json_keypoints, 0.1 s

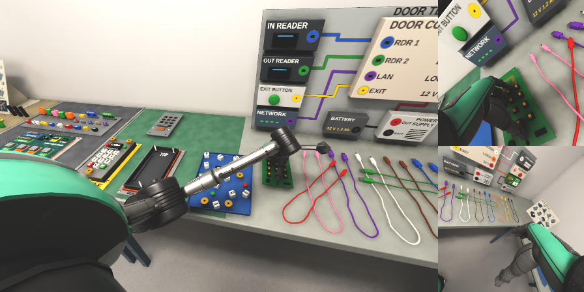R 289 -398 363, -1 1 -100, 94 -34 -1, 96, tips 15 -12 123, 21 106 124, 4 106 125, -13 107 122, -28 104 102. L 588 128 23, 0 -1 -100, -93 -38 0, 72, tips 15 12 123, 15 -106 124, 6 -44 74, -10 -40 67, -21 -39 60. Base. Camera 96 47 507, 64 43 -64, 54 -84 -3
{"right": {"points": [289.7, -398.7, 482.5, 234.0, -378.4, 363.2, 343.2, -417.4, 361.9], "thumb": [15.0, -12.0, 123.1], "index": [21.1, 105.7, 124.2], "middle": [4.0, 106.3, 125.3], "ring": [-12.5, 106.7, 121.6], "little": [-28.1, 104.4, 102.2]}, "left": {"points": [587.2, 129.9, 143.5, 545.3, 110.9, 23.5, 630.2, 145.4, 23.5], "thumb": [14.9, 12.1, 123.1], "index": [15.3, -105.5, 123.5], "middle": [5.8, -43.7, 74.4], "ring": [-10.1, -39.9, 66.6], "little": [-21.1, -38.9, 59.7]}, "base": [0.0, 0.0, 0.000]}

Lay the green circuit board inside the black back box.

{"right": {"points": [290.0, -398.6, 482.5, 234.2, -378.3, 363.2, 343.4, -417.3, 361.8]}, "left": {"points": [587.4, 129.9, 143.0, 550.4, 112.9, 23.1, 625.7, 143.5, 23.0], "thumb": [14.9, 4.1, 124.0], "index": [15.3, -94.5, 125.5], "middle": [5.8, -43.7, 74.3], "ring": [-10.1, -40.0, 66.3], "little": [-21.7, -39.2, 60.5]}, "base": [-0.1, -0.1, 0.000]}
